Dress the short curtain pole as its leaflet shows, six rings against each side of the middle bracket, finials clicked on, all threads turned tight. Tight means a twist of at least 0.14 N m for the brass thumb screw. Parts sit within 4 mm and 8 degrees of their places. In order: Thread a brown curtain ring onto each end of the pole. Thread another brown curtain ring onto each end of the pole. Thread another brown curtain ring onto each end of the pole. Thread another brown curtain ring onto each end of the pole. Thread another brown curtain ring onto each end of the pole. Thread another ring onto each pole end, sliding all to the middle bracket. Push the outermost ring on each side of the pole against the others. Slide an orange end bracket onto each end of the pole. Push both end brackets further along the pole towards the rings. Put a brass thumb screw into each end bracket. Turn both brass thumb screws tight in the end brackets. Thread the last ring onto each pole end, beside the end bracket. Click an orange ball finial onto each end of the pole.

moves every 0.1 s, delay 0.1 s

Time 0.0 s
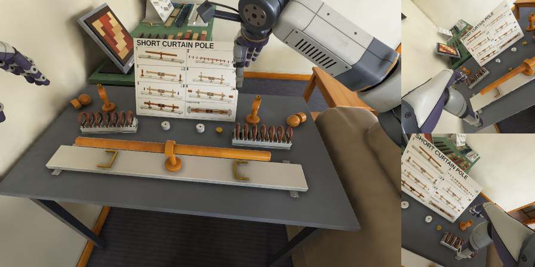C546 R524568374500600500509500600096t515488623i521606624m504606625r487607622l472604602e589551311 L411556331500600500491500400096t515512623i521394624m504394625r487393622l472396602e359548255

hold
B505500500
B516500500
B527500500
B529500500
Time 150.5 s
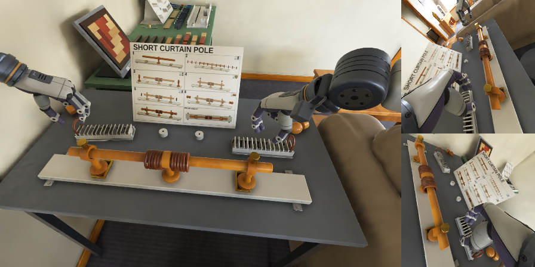C546 R541588339500600499437501577035t515522624i524571625m506571625r490540566l478539560e625531275 L411588351500600500404500471034t515478624i524429625m506428625r490460566l479461560e363555272

R505498506500482501500 L496498507500492500500
R503499502500492500500
R500500500500498500500
hold
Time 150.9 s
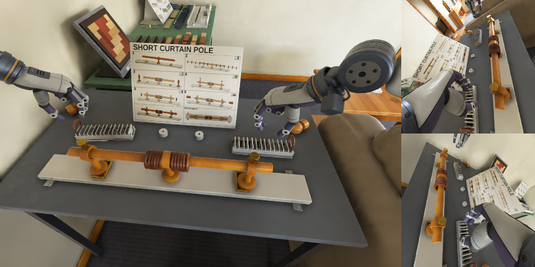C546 R543587341500600500419500559035t515522624i524571625m506571625r490540566l478539560e626534275 L409587354500600500409500459034t515478624i524429625m506428625r490460566l479461560e363554271

hold
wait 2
Lt500504501i500495502m500504498
Lt499514502i497483503m499516487
Lt499526501i494473501m499527467
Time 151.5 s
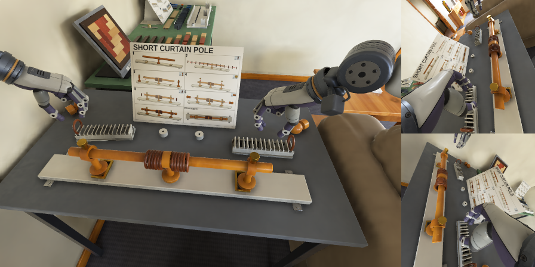C546 R543588341500600500419500559035t515522624i524571625m506571625r490540566l478539560e626534276 L409587354500600500409500459039t515482626i523422627m506434621r490460566l479461560e363554271

Lt500529498i493473497m500523459
Lt501521496i494483495m501509467
Lm501502485
Lm501501494
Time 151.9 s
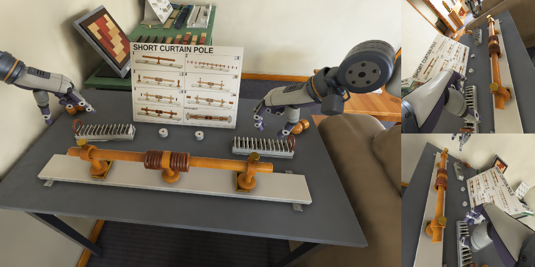C546 R543588341500600500419500559035t515522624i524571625m506571625r490540566l478539560e626534276 L409587354500600500409500459069t515510623i516398625m506456579r490460566l479461560e363554271

Lm500501496
Lt500501500
Rt500500501i499501501
Rt500494502i498509502m499491495 Lm500500499
Rt500482502i496521502m498481481
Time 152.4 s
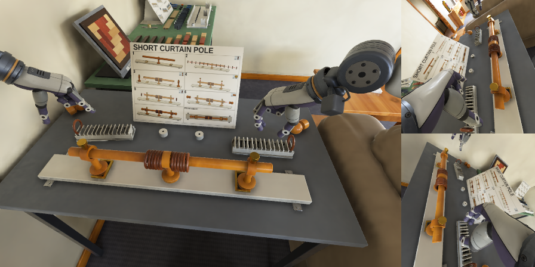C546 R543588341500600500419500559035t515522624i524572625m506571625r490540566l478539560e626534276 L409587354500600500409500459070t515513623i515399625m506457575r490460566l479461560e363554271

Rt500472500i495529499m499474463
Rt500473497i494525496m501482457
Ri495514496m501493471
hold
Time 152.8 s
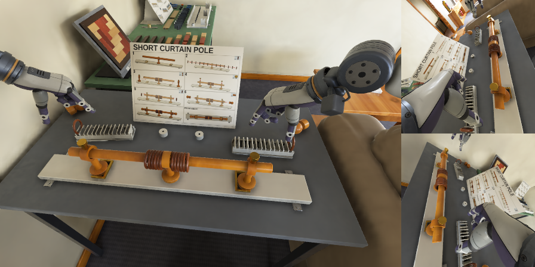C546 R543588341500600500419500559065t515493624i518602625m506544582r490540566l478539560e626534276 L409587354500600500409500459070t515512623i515399625m506457574r490460566l479461560e363554271

Rm500500496
hold
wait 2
R507502505500497500500t500514502i499492501 L495503506500502502500t500487501i500507500
R514505510501494501500t501517499i500488501 L490506512500504503500t500483500i500511500
